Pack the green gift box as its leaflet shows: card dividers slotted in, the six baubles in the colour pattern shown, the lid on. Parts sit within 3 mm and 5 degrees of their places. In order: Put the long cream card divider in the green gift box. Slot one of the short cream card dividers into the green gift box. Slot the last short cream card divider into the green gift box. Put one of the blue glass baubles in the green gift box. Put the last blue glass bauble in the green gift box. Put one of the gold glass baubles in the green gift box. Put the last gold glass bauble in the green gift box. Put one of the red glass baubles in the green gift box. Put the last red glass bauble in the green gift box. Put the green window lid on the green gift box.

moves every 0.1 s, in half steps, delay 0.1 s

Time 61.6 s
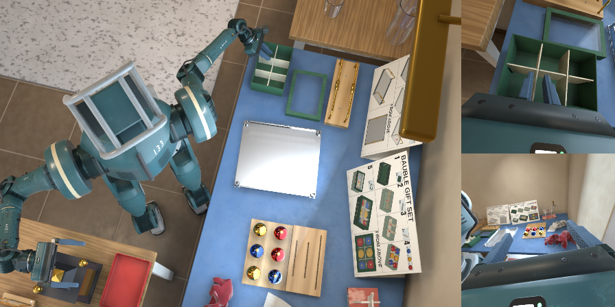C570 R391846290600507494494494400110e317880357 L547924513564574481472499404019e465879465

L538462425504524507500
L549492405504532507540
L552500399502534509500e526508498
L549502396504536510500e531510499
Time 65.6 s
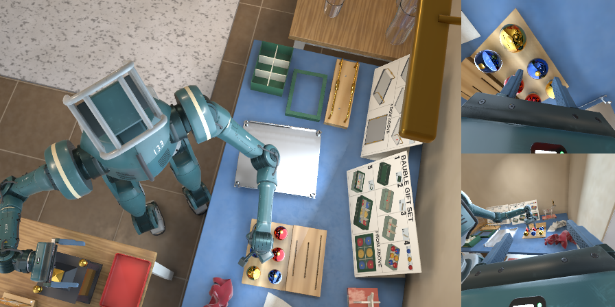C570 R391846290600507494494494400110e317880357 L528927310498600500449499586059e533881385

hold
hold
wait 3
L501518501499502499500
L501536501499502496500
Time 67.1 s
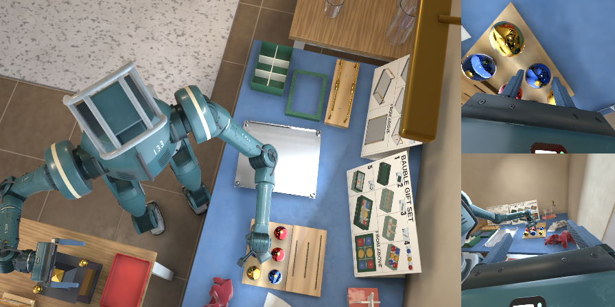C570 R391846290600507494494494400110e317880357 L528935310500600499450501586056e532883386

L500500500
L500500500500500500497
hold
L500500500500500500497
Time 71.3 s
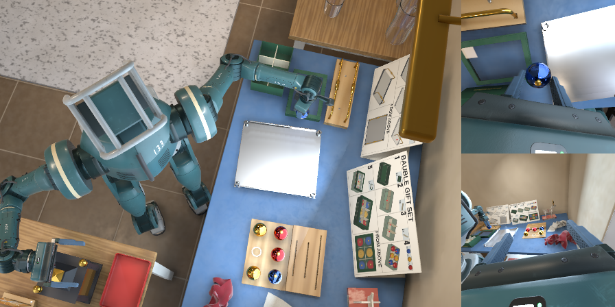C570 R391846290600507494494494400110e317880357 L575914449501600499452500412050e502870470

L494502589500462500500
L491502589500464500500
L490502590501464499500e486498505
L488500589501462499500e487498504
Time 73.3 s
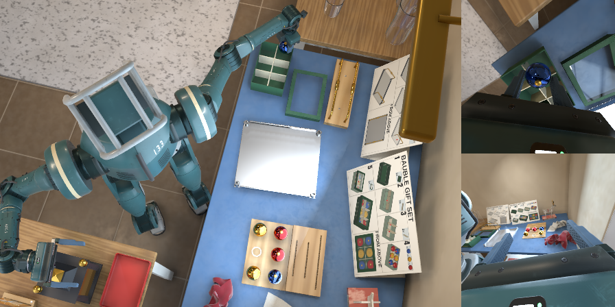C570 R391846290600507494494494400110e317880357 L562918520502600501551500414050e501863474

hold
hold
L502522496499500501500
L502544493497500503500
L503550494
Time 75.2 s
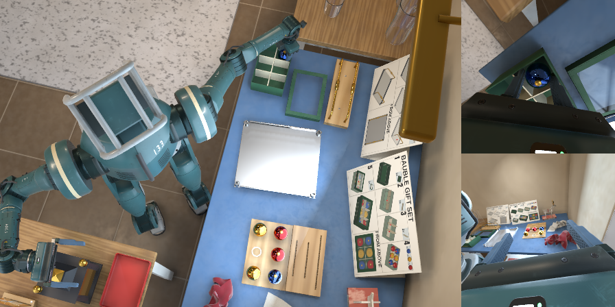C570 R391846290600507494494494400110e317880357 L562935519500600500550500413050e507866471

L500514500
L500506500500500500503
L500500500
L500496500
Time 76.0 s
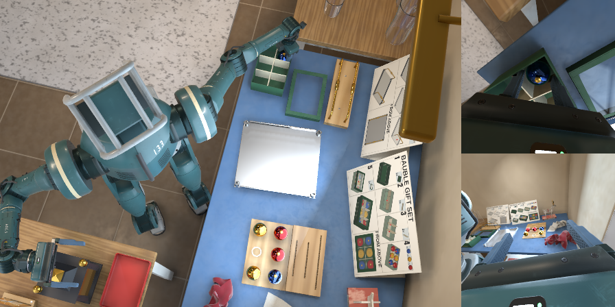C570 R391846290600507494494494400110e317880357 L562933519500600501549501413053e505865471

L504446480499506501500
L506440459499516501500
L509460432500526500500
L513486410500534500506e466532493
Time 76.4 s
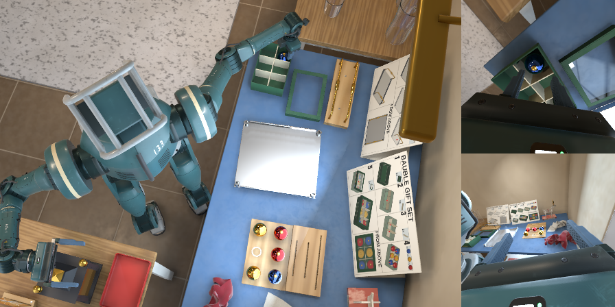C570 R391846290600507494494494400110e317880357 L563921513499600501542501409053e498866473

L517502399497538500500e477536486
L515504397497538500500e484530485
L512502397499538501500e488522487
L512502397499540501500e494520487
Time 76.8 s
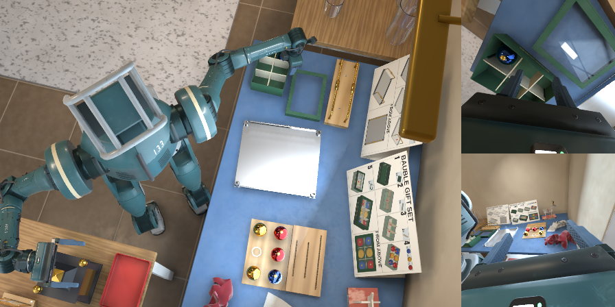C570 R391846290600507494494494400110e317880357 L566920492500600501516501401059e494873470

L512504397497540500500
L511504396497540500500
L510500397497538500500
L509500400499538501500
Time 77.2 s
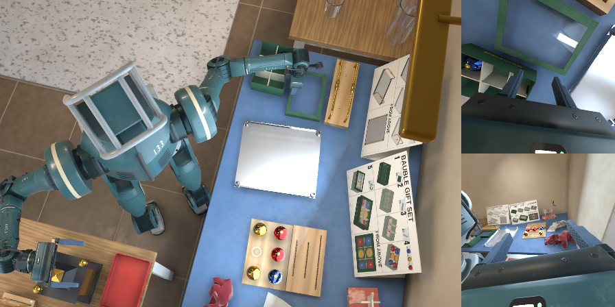C570 R391846290600507494494494400110e317880357 L568921470500600501486501401059e494876468

L507500400499538501500e518512487
L505502398497540500500e519512485
L504502400497540500500e522510486
L504500400500538500500e528506486
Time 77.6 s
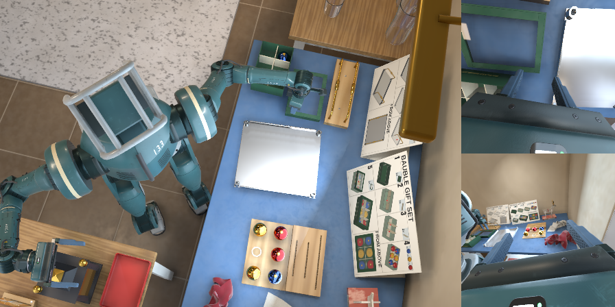C570 R391846290600507494494494400110e317880357 L569921448500600500458500409059e498878466

L502500401500538500500e533500489
L501500402499538501500e541482498
L498500402499538501500e545480497
L497500401497538500500
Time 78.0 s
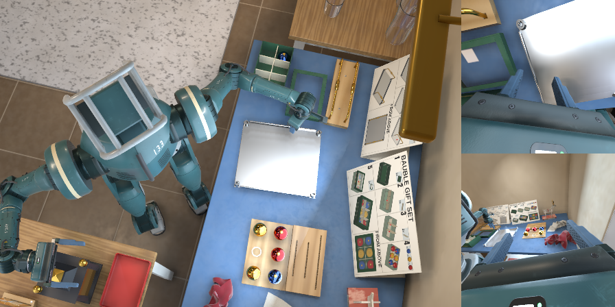C570 R391846290600507494494494400110e317880357 L570921426500600501434501425059e506875464

L495500399497538500500
L495500399499538501500
L494500401499538501500
L492500402497538500500
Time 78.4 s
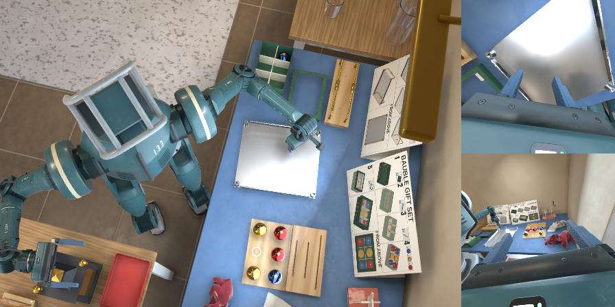C570 R391846290600507494494494400110e317880357 L569921405500600500415500447059e518874458

L491500403497538500500
L489500402499538501500
L489500402499538501500e557492443
L488500400499538501500e553494436
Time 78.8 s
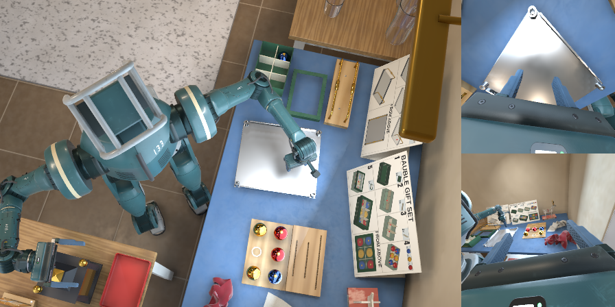C570 R391846290600507494494494400110e317880357 L566921383500600500404500473059e531872447

L485500400497538500500e548496430
L485500400497538500500e539504427
L485500400497540500500e528514418
L483498400499540501500e520520412
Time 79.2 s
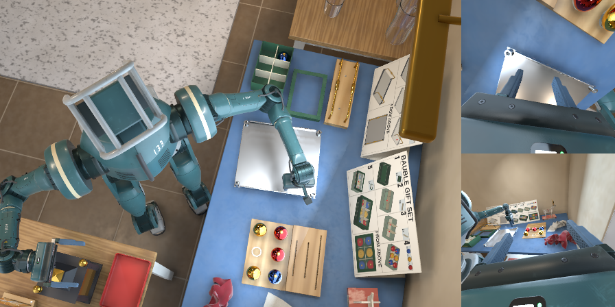C570 R391846290600507494494494400110e317880357 L563921362500600500400500502059e540873431

L480500400499538501500e510522407
L480500400497538500500e503522408
L478500401497538500500e499518406
L475500401500538500500e495512405
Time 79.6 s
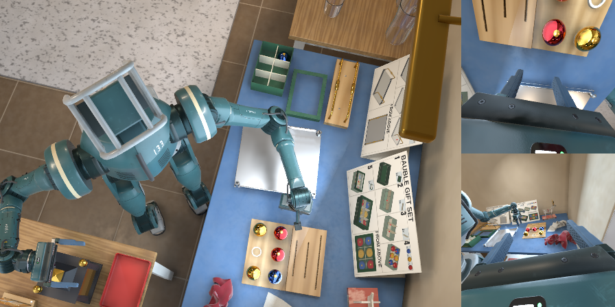C570 R391846290600507494494494400110e317880357 L559920341499600499405499531059e541877411

L475498401500538500500e492504405
L475498401497538500500e486500407
L474500402497538500500
L471500402499538501500
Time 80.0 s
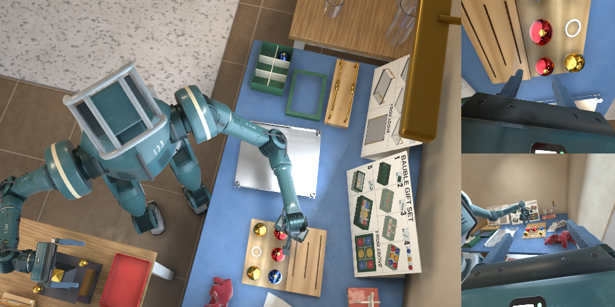C570 R391846290600507494494494400110e317879357 L554920319499600499418499557059e538877390

L471500402500538500500
L471500402499538499500
L471504405497538500500
L473510414499536501500
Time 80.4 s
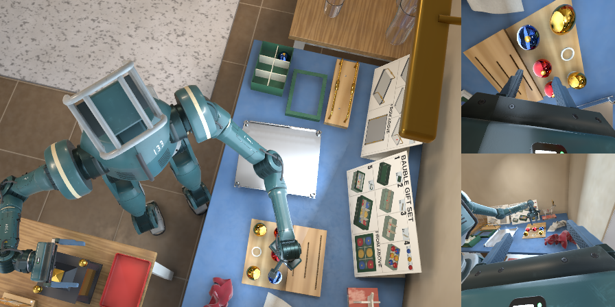C570 R391846290600507494494494400110e317880357 L548920300498600500434499576059e534873374

L482526441500524500500
L492538470499512499500
L498530491
hold
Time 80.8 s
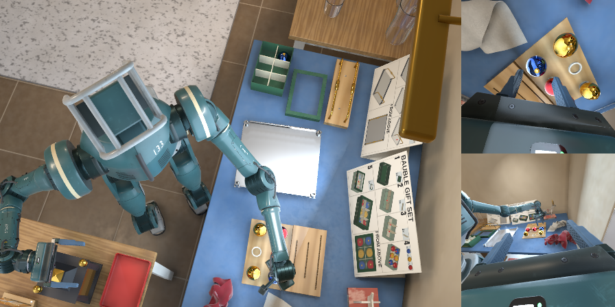C570 R391846290600507494494494400110e317880357 L544926287498600500450499587059e527869360

hold
hold
hold
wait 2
L499518499
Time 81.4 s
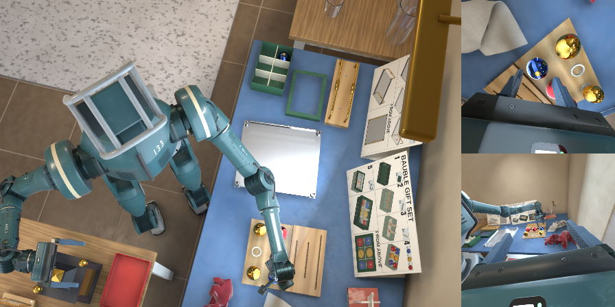C570 R391846290600507494494494400110e317880357 L544927287499600499450500587059e527869360

L499536496499500499500
L499540499
L500534500
L500520500
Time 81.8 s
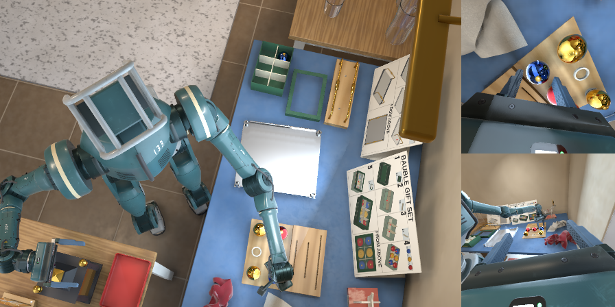C570 R391846290600507494494494400110e317880357 L544933287499600499450500587059e525870359

hold
L500500500
L500500500500500500497
hold
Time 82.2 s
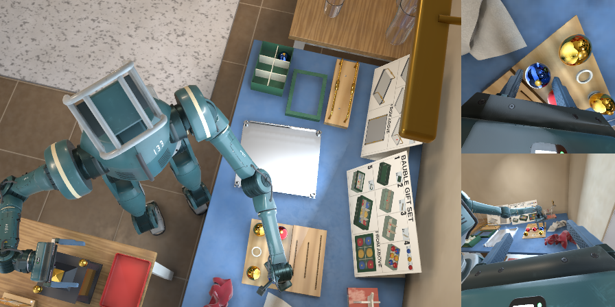C570 R391846290600507494494494400110e317880357 L544935286499600499450500587056e524870359

L500500500500500500497
hold
L500500500500500500497
hold
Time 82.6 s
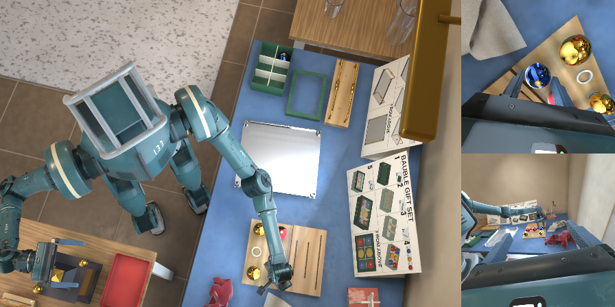C570 R391846290600507494494494400110e317880357 L544935286499600499450500587051e524870359

L500500500500500500497
hold
L500496500500500500497
L500478500
L500456500e511498509
L503428500e517492509
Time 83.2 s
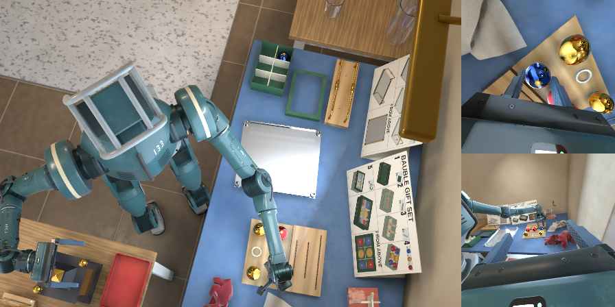C570 R391846290600507494494494400110e317880357 L544932286499600499450501587050e526870360

L504410507500496500500e523488514
L515416529500486500500
L528440555500474500500
L539470573500466500500
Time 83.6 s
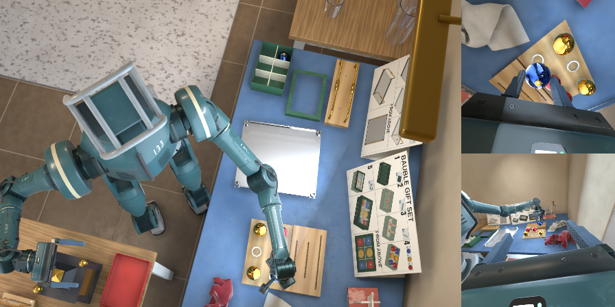C570 R391846290600507494494494400110e317880357 L546915291500600498444501583050e533869367

L543492580501464501500
L542502583501462501500e538506578
L541502581501462501500
L540502583500462500500
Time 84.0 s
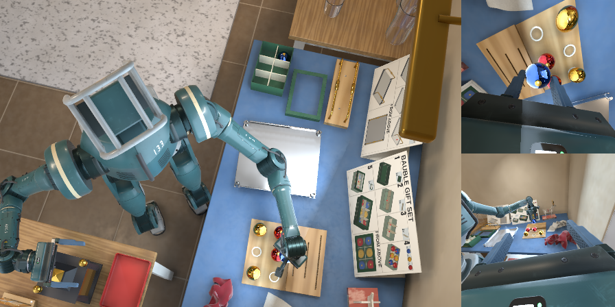C570 R391846290600507494494494400110e317880357 L555912308500600498424501564050e541871384

L535502584500464500500
L532502584500464500500
L531502582501462501500
L528502582501462501500
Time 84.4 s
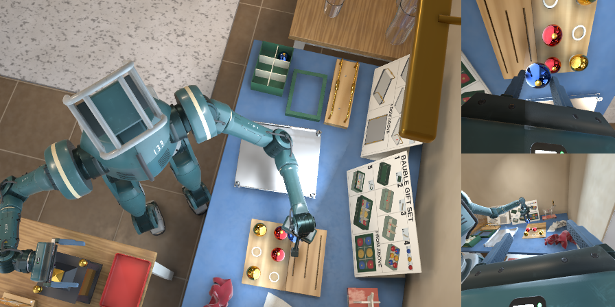C570 R391846290600507494494494400110e317880357 L563913326500600498409501541050e545871401

L526502582501462501500
L524502583500462500500e503490578
L523502585500464500500
L520502585503464500500
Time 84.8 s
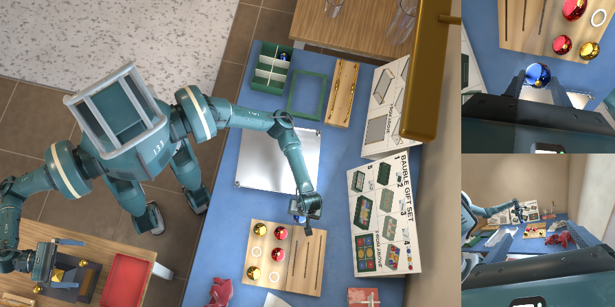C570 R391846290600507494494494400110e317880357 L568913344500600498401501513050e546868419

L516502583501462501500
L513502583500462500500e492468577
L511500584500462500500e486470574
L507502585501464501500e478478574
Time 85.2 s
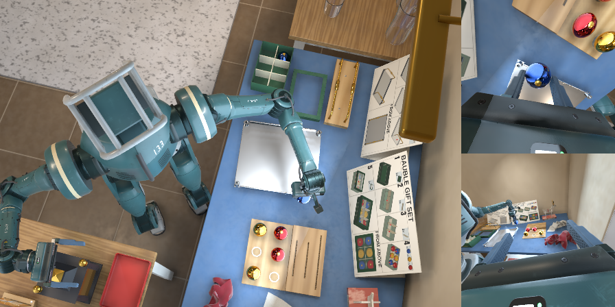C570 R391846290600507494494494400110e317880357 L572913362501600498401500485050e544862436

L506502584501464501500e468496566
L504502585501462499500e457516557
L500502586501462499500
L498502588503462500500
